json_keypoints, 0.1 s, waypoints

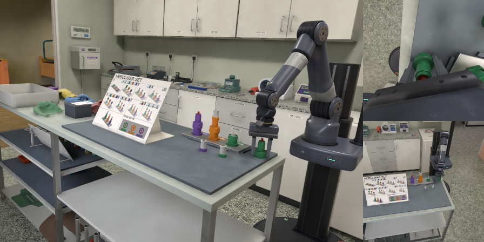R 441 -124 30, 0 0 -100, 50 -87 0, 47. Base. Camera 1486 324 421, -74 -63 -25, -66 75 6
{"arm": {"points": [441.0, -124.8, 149.5, 424.0, -95.1, 29.6, 457.6, -153.6, 29.4]}, "base": [0.0, 0.0, 0.000]}

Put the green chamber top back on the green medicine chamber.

{"arm": {"points": [440.6, -124.8, 158.9, 424.5, -96.5, 38.8, 457.3, -153.4, 39.0]}, "base": [-0.2, -0.1, 0.000]}
